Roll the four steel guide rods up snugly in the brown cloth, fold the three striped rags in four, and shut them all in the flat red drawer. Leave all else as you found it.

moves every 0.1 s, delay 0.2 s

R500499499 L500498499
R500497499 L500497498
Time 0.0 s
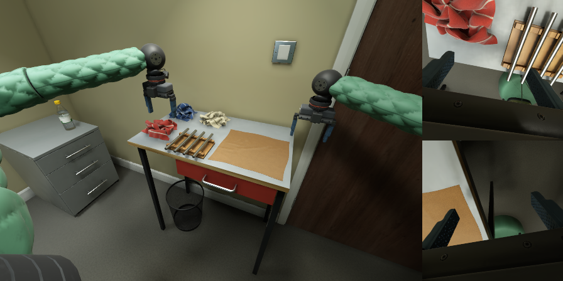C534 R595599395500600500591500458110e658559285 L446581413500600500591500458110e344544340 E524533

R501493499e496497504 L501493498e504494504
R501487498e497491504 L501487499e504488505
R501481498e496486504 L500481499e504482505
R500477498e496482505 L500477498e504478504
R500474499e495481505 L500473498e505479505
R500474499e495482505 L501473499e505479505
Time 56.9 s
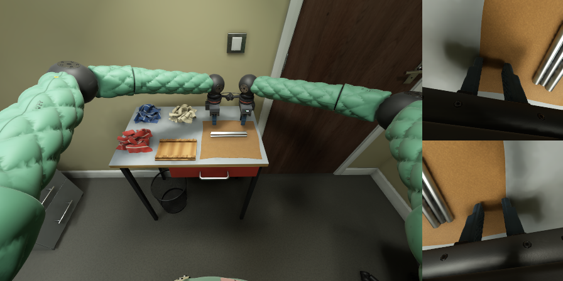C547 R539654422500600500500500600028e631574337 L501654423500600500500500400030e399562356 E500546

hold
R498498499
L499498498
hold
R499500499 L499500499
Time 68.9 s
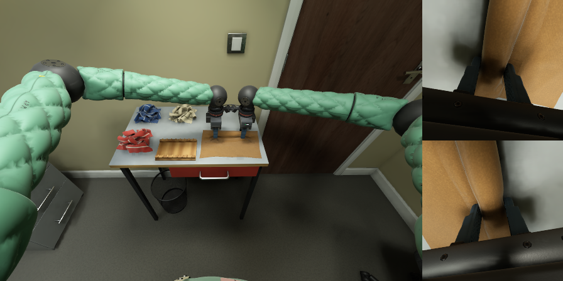C547 R536655400500600500501500600035e639576331 L502654400500600501499501400035e391560354 E500546

R499499499501500500490 L500499499500500500490
R499499499501500500490 L499498499500500500490
R499499499500500500490 L499498499500500499490
R499499499500500500490 L499499499500500499490
hold
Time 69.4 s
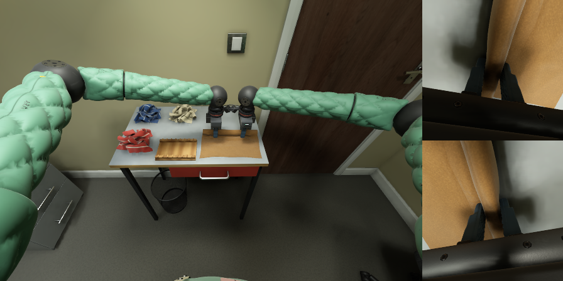C547 R536655400500600501501499600023e639576331 L502655400499600500499500400023e391560354 E500546

hold
hold
hold
L499501499501500500490
R500506499500500499490 L499503500501500500491
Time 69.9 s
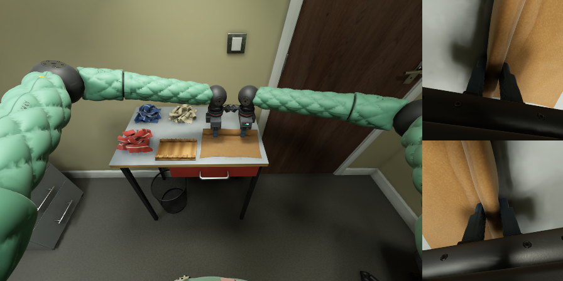C547 R536654400500600500501500600021e639575331 L502654400500600500499500400019e391560354 E500546

R500507499500500500493 L499506500500500500492
R500507499500500500493 L499507501500500501493
R500507499500500500493 L499506499500500501493
L498506499500500500493
hold
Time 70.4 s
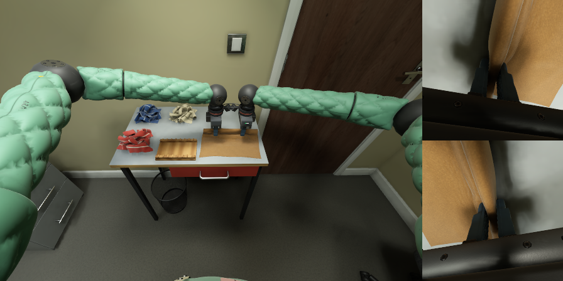C547 R536653401500600500501500600014e639575332 L503653401500600500499500400014e392560355 E500546

hold
R500502498 L498502498
R500499498500500499510 L499498498501500500510
R500498497 L499497498
R499498495501500500511 L498497496501500500517
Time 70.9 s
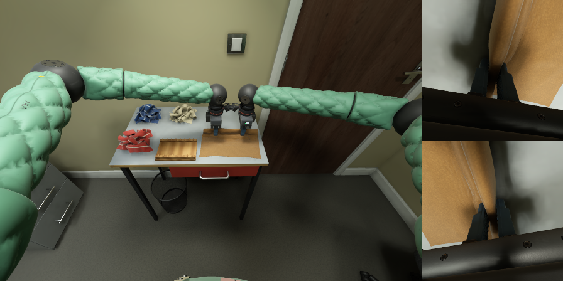C547 R536653401500600500500500600014e639575332 L503653401500600500499500400014e391560355 E500546

R499498494 L499498494
R499497495 L499498494500500500500
R499500496e496500503 L499500496
R499504498 L499504498
R499506499 L499506499
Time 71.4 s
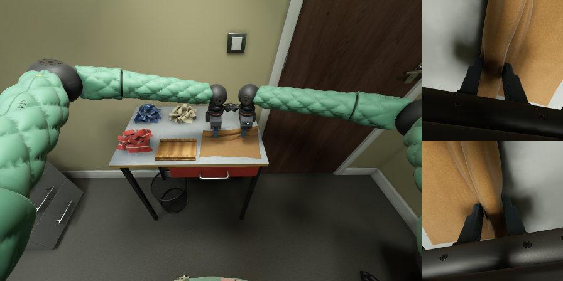C547 R536653398500600500500500600031e640574330 L502653399500600500500500400031e390560354 E500546

R499507499 L499508499
R499504500
hold
hold
hold
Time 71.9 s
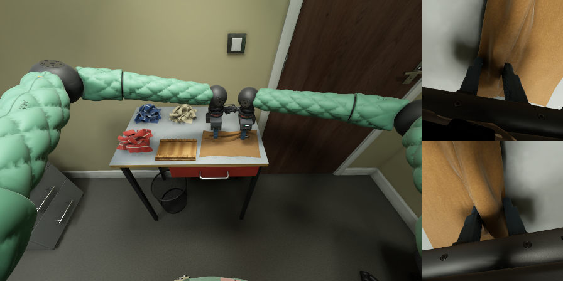C547 R536656399500600501500499600031e640576331 L503653399500600500500500400031e390560354 E500546

hold
hold
hold
hold
hold
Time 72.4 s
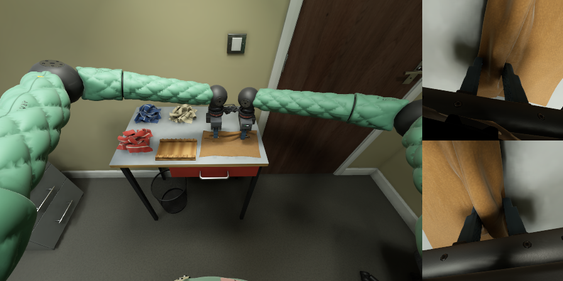C547 R536656399500600501500499600031e640575331 L503653399500600500500500400031e390560354 E500546

hold
hold
hold
hold
hold
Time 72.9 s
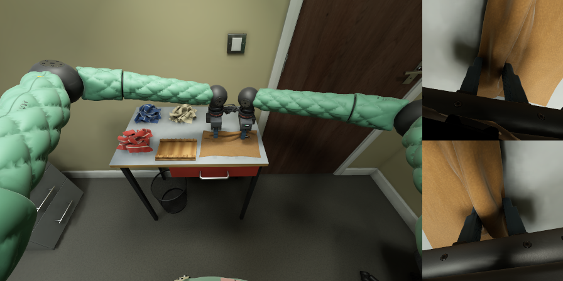C547 R536656399500600501500499600031e640575331 L503653399500600500500500400031e390560354 E500546

R500496499500500500503 L499504499500500500503
R500493499499500500505 L499501499500500500505e506503502
R500492499 L499499499e503500501
R499490499 L499494498
R499484498 L499483498
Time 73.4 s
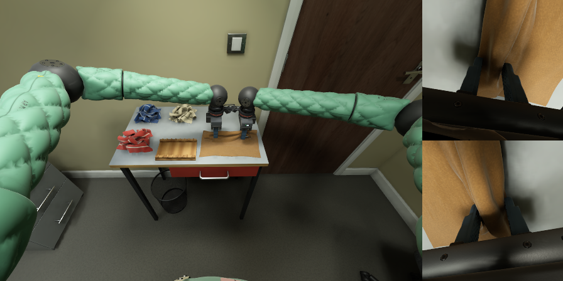C547 R536654399500600500500500600036e640575331 L502654399499600500500500400036e391559354 E500546

R499476497 L499475498
R499473497 L499472498
R500475498 L500475498
R500485499 L499484499
R499494500 L499494499
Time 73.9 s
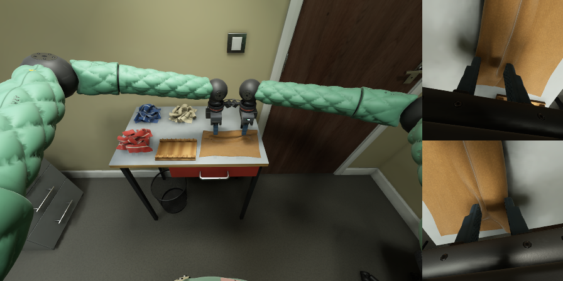C547 R536644398500600500500500600036e641570330 L502644398500600500500500400036e389554353 E500546

hold
hold
hold
hold
R500499498
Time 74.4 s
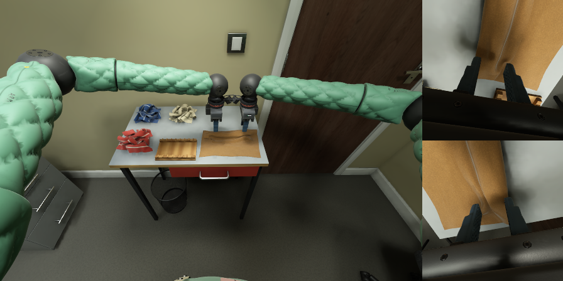C547 R536642398500600500500500600036e641570330 L502642398500600500500500400036e388553353 E500546

hold
hold
hold
R496499498500507500500 L495498499500500500503
R494498497500514500500e493503505 L491497499500500500504
R493498496500517500500e492502506 L488497499
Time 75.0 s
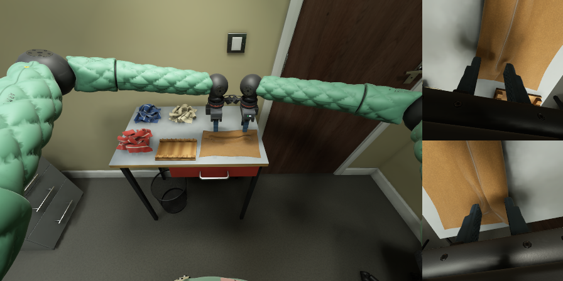C547 R536642398500600500501500600036e641570330 L502642398500600500499500400036e388553353 E500546

R493499496500516500500 L489497499e495501498
R493499497500516500500 L490497499e497502499
R493498497501517500500e493503505 L490496499500500500504e497501499
R493499497500517500500e491508506 L489497498
R493499497500516500500 L489496499
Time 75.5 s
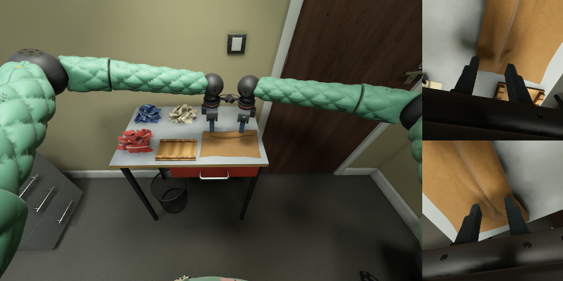C547 R533643397500600500532500595036e640570331 L497641398500600500500500400044e384553351 E500546

R493499497500516500500 L489496499
R493499496500516500500 L490497499500500500504
R493499496500517500500 L489497499
R493499496500517500500 L489497499
R493499497500516500500 L489497499
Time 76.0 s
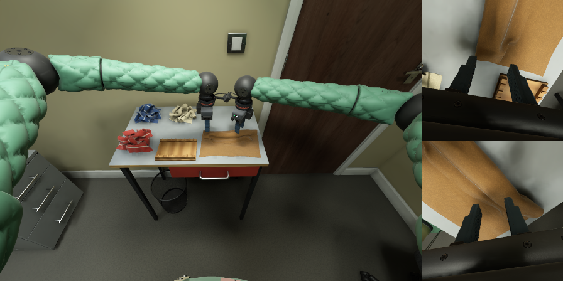C547 R530642395500600500559500581036e638572332 L492639398500600500500500400048e379551349 E500546

R493498497500516500500 L490496499500500500504
R493498497500516500500e492504505 L490496499
R493499496500516500500e492504505 L489497499
R493499496500516500500e492504505 L489497499
R493499497500517500500 L489497499500500500504
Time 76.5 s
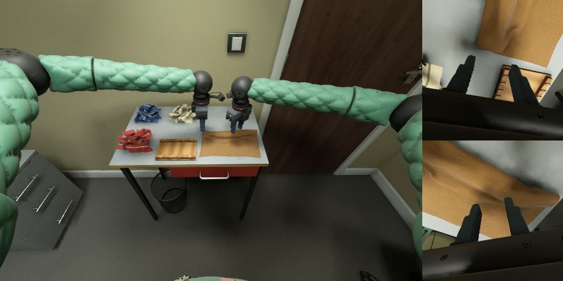C547 R526642394500600500581500559036e637574333 L486639398500600500500500400052e374551347 E500546

R493499497501516500500 L490496499
R494499496500516500500 L490496499
R494499496500516500500 L490496499
R494499497500516500500 L490497499500500500504
R493499497500516500500 L490497499e498501499
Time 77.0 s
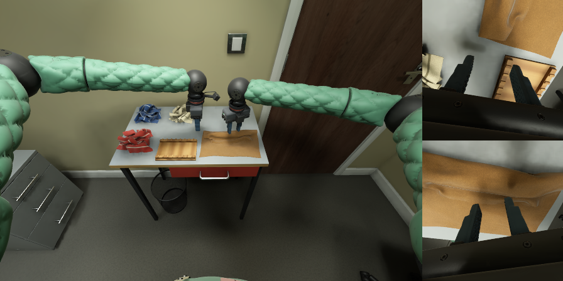C547 R523643393499600500595500532036e635576334 L481638398500600500500500400056e370550345 E500546

R494501497500516500500 L490497499e497500498
R494511496500514500500e492510504 L494497499
R494522494500512500500
R496514497501507500500
hold
